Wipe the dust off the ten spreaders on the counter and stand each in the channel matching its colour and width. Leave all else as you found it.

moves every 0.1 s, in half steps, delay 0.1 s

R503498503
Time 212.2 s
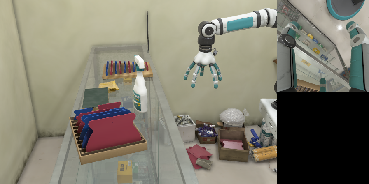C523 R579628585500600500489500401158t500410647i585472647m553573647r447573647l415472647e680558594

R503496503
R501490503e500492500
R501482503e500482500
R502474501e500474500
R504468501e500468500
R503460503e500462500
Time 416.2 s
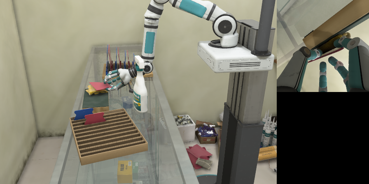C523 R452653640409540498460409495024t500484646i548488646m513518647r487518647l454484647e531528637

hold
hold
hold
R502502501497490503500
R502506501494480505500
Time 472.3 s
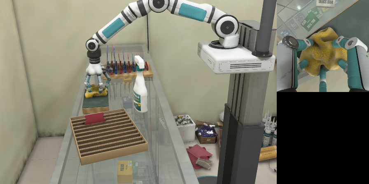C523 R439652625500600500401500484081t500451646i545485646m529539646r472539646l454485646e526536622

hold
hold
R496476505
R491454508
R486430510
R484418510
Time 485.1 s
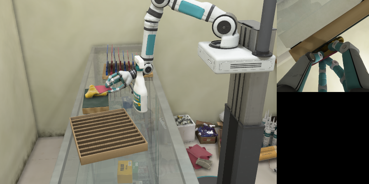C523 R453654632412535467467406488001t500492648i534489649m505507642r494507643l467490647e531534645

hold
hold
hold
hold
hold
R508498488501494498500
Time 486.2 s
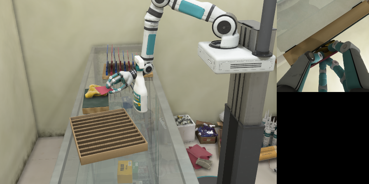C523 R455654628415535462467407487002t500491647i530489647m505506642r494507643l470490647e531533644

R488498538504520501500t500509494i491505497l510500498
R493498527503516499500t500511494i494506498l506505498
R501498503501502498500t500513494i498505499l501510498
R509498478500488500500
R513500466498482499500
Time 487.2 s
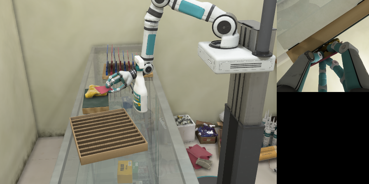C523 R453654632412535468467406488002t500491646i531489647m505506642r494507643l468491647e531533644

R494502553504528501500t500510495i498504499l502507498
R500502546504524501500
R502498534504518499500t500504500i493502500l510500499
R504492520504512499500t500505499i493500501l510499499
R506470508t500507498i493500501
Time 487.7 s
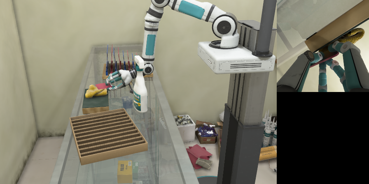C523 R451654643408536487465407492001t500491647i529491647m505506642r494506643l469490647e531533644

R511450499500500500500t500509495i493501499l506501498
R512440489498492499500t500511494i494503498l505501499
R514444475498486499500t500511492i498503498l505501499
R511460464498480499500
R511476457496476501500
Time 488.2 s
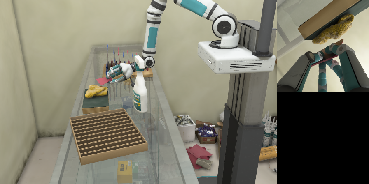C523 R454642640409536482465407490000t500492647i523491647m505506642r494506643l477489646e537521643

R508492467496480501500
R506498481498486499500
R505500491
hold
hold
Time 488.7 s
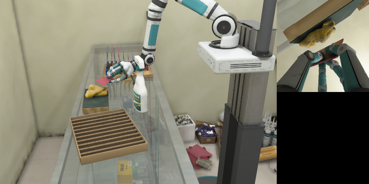C523 R455641633412536470466407488000t500492647i523491646m505506642r494505643l478489646e537520643

hold
R494518505500504500500
R487538508500506500500
R485550508500506500500
R490548505
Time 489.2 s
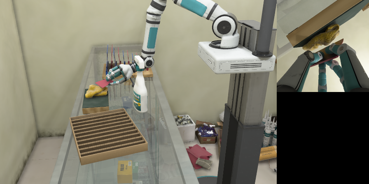C523 R453648635411536472466407489000t500492647i523491646m505506642r494505643l478489646e534527644

R499538502
R503526497
R509512484500492500500
R514506469498482499500
R516500463496478499500t500504498i508499500
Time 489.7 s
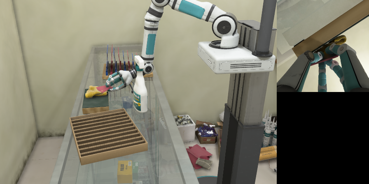C523 R454654631413536467467407488001t500492647i523492646m505507642r494506643l478488646e531533644

R517500466498480499500t500506497
R512500481502488501500t500508495i509500500
R503498497506498502500t500510494i507502501
R494498513506508502500t500512493i503503501
R490498520502512501500t500514492i497504501
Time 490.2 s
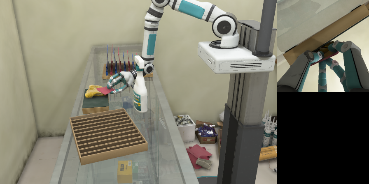C523 R455654628414535462468406484001t500491647i533491647m505506642r494506643l479488646e531533644

R494500513499506497500
R503500499495498496500
R512500481495488496500
R519502466497482497500
R523502465498478499500
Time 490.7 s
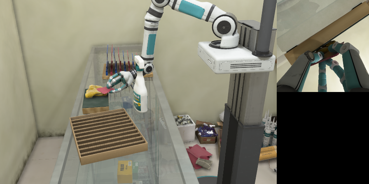C523 R456654626417536458467407486001t500492647i531492648m505507642r494506643l479488646e531533645

R525502468498480499500
R519500479499484497500t500503498i493499497
R515494486499490497500t500505497i491498497
R511474497t500507496i490499496
R507452504t500509495i492503496
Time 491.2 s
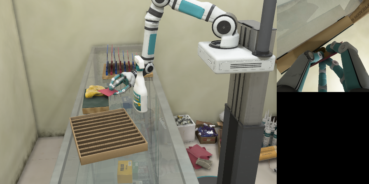C523 R460653621422535448469407483001t500491647i524488646m505506642r494506643l479489646e532531645

R502440515500506500500t500510494i496506497
R494442525502514501500t500512494i502507501
R489458536504522501500
R485472539504524501500t500502499i508500504
R489484536504522501500t500503498i512498504
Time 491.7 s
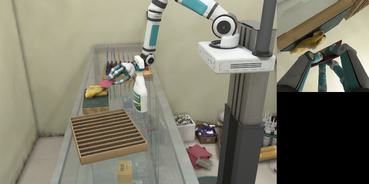C523 R458641629416536460467407486000t500492647i524492646m505506642r494506643l479489646e538520644

R493492527502516501500t500505496i513497504
R499496516501510503500t500508495i511498502
Rt500510494i504500500
Rt500511494i495502498
hold
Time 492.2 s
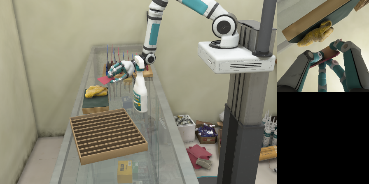C523 R457640633412536467467407487000t500491647i535490649m505505642r494505643l479489646e538519644

R503498503501502498500
R513494519506508494500
R527488540514514488500
R543482564523522480500
R554478582529530474500
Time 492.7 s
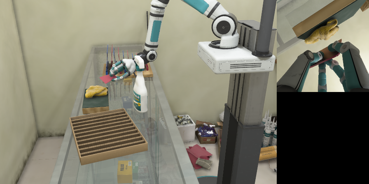C523 R462638641413546480457411482000t500491647i531490648m505505642r494505643l479489646e544512643

R562474591531532468500
R564472596531532468500
R565472600527530467500
R565472600523526465500
R565468600518522464500
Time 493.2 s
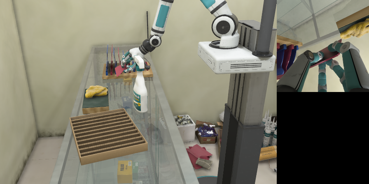C523 R478632667430569516429433477000t500491647i531490648m505505642r494505643l479489646e560496640

R565466600513518464500
R564466602510512463500
R564468604508508463500
R565470606503506463500
R564472608501504465500
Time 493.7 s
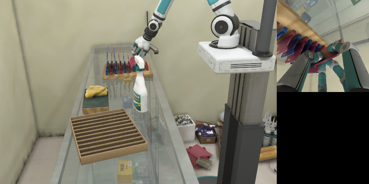C523 R496625694458586528409462481000t500491647i531490648m505505642r494505643l479489646e573489642

R565478619496502465500
R567488628492502464500
R560506634485502468500
R549522637478502476500
R531538629473500485500
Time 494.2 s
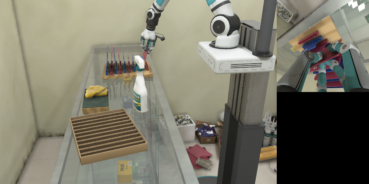C523 R512625726484597518402487485000t500491647i531490648m505505642r494505643l479489646e573496658

R516548616475498494500
R506544588481498500500
R500530559489498503500
R500514527495498503500
hold
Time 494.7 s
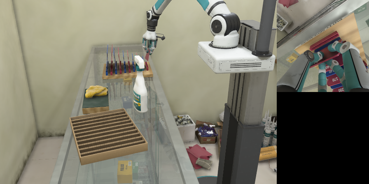C523 R513635747486599501402486485000t500491647i531490648m505505642r494505643l479489646e569514677

hold
R503496499
hold
R503500499504502501500
R504508495508506501500
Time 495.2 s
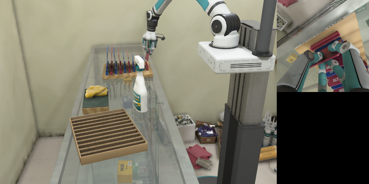C523 R513635747485599503402486485000t500491647i531490648m505505642r494505643l479489646e569513677

R505516491513512500500
R507518490515512500500
R506520489512510502500
R502522494506506500500
R499524497
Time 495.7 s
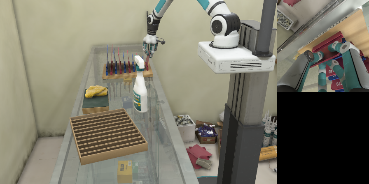C523 R514640746486598513401486492000t500491647i531490648m505505642r494505643l479489646e568512675

R494524498
R493524496499498502500
R491520495499496510500
R490520497500494513500
R494520498501496511500
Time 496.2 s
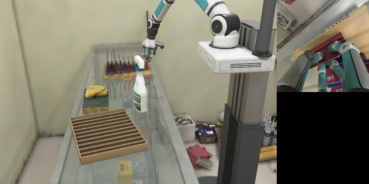C523 R511647746481597513402482490000t500492646i531490648m505506642r494506643l479489646e566516677

R496518499500498506500
R501510498
hold
Rt500504499i493502498
Rt500505498i490503497
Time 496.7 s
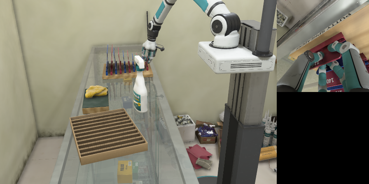C523 R511649746478597513403479489001t500492647i530490647m505506642r494506643l479490646e566517678

Rt500497498i507498499m504507504r497507503l494498499
Rt500493499i507500499
Rt500493499i509501500m504506504
Ri510498501l493499500
Rt500500501i510496501l491499501
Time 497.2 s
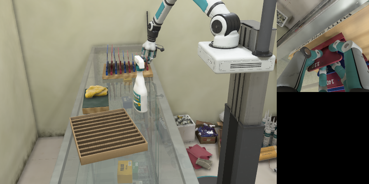C523 R511650746478597512403479489015t500484646i536490646m509513647r491512646l473488645e566518678

Ri507496501l490499501
Rl489499501
Rt500501500i501499500l491499501
hold
hold
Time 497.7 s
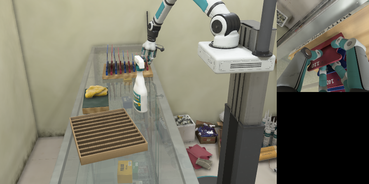C523 R511650746478597512403479489015t500486647i542486647m509513647r491513646l459486646e566518678

hold
hold
R501498496
R502498494
hold
hold
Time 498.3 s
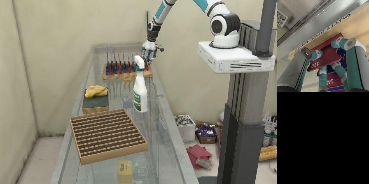C523 R511650745478597512403479489014t500486647i542486647m509513647r491513646l458486646e566517678

hold
R504482499
R506464500
R509442499
R509426499500502500500
R505416497
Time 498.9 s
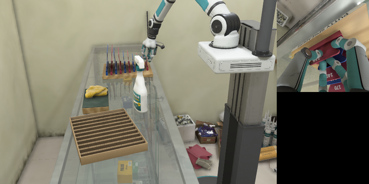C523 R511641745478597513403479489015t500486647i542486647m509513647r491513646l458486646e569511675

R503416497
R503432499
R503454499
R501476498
R501490498
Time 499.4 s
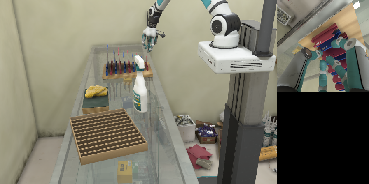C523 R512625745478597513403479490015t500486647i542486647m509513647r491513646l458486646e573504669

hold
hold
hold
R488498473498498499500t500490500i485505500m505507500r495507501l515505501
R474496443495496496500t500487500i484505500m507510500r493510501l516505500
R456494413494496494500t500485500i490503499m508511500r492511500l510503499
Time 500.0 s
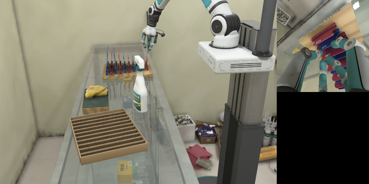C523 R510624742479597511403480489023t500481647i536488647m511516647r489516647l464488648e572503667

R443494394492496491500t500488500i500500499m507510500r492510500l500500499
R437496381493496489500t500489500i507498500m507510500r493510500l493498500
R435498379493494489500t500489500i510497500m507510500r493510500l490497500
R433500380492494491500t500492500r495507500
R432504382492496491500
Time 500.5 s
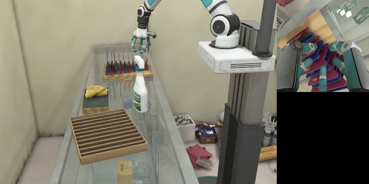C523 R494624713487599504402488486061t500461647i537488647m522531647r478531647l463488647e563501656

R430508383494496492500
R427510385496494492500
R427512385496494492500
R425514386495494494500
R424516388497494495500
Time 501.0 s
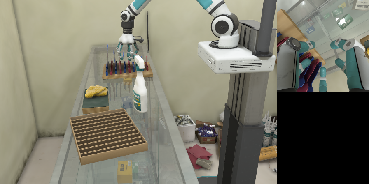C523 R475627682495600500402495482067t500458647i539487647m524534647r476534647l460487646e551505645

R426516389497496495500
R427516387499496496500
R427518385499496496500
R429518385499496497500
R431516388500496500500
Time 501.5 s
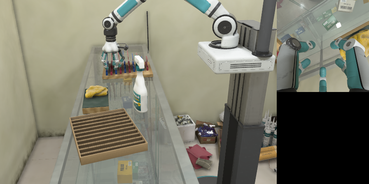C523 R454632652500600499402500478067t500458647i540487647m524534647r476534647l460487646e537516632

R436514392500496500500
R441514400500496500500
R455512423
R472506449501498503500
R489502476
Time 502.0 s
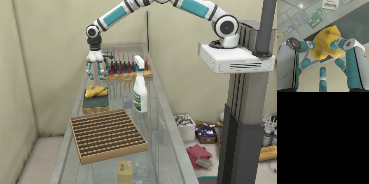C523 R439636627501600500403501476067t500458647i540487647m524534647r476534647l460487646e529527622

R498498493
hold
hold
hold
hold
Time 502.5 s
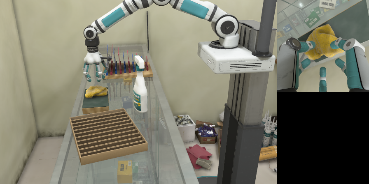C523 R437636625500600500403500475067t500458647i540487647m524534647r476534647l460487646e529528621

R503498503
R503498505
R503498505
hold
hold
R502518501
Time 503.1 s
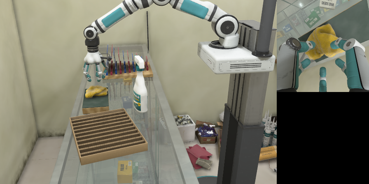C523 R437636625500600500403500475067t500458647i540487647m524534647r476534647l460487646e529528621

R501540503
R501558503
R501562503497500501500
R502554501
R502540501
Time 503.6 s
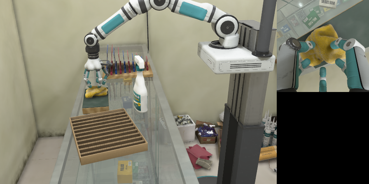C523 R437649625500600499403500475067t500458647i540487647m524534647r476534647l460487646e526536622

R502530501
R504526501
R504516501
Ri501500501
hold
